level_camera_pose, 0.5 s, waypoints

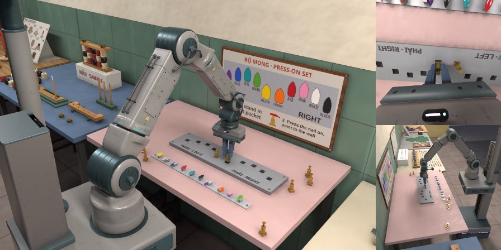R 157 708 1159, 0 100 0, -83 0 56, 12. Base. Camera 1581, 0 45 89, 100 -1 0
R539677540500600500417500556012 B500500500

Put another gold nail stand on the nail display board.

R539680539500600500418500557000
